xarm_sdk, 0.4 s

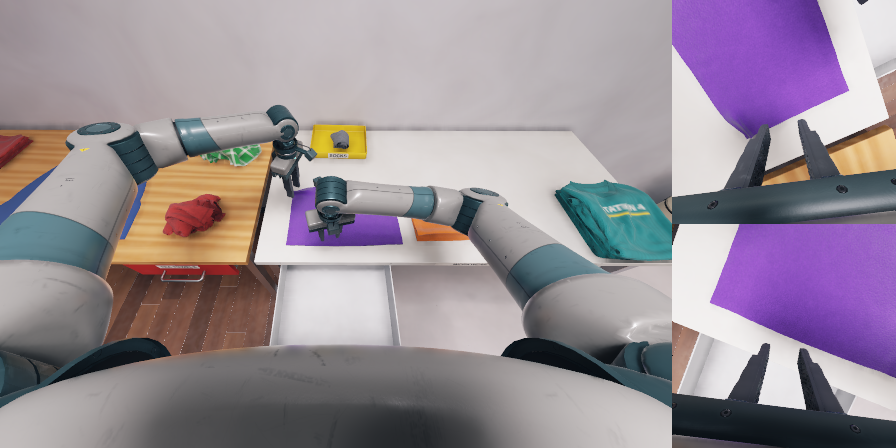R 494 22 921, 16 4 -99, 25 -97 0, 40. L 661 152 960, 3 4 -100, -95 32 -1, 40. Base. Head 0 57. Camera 127 1 1567, 54 0 -84, 0 -100 0
right.set_servo_cartesian([493.8, 22.0, 920.8, 179.9, -9.7, 14.4])
right.set_gripper_position(263)
left.set_servo_cartesian([660.7, 152.1, 960.3, -179.3, 2.9, -108.6])
left.set_gripper_position(264)
base.move(0.0, 0.0, 0.0)
head.move(0.0, 57.3)

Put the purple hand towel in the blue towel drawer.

right.set_servo_cartesian([511.0, 29.7, 907.0, 180.2, -10.4, 10.3])
left.set_servo_cartesian([695.2, 122.7, 936.7, -179.1, 6.5, -128.7])
base.move(0.1, 0.0, 0.0)
head.move(0.0, 57.2)
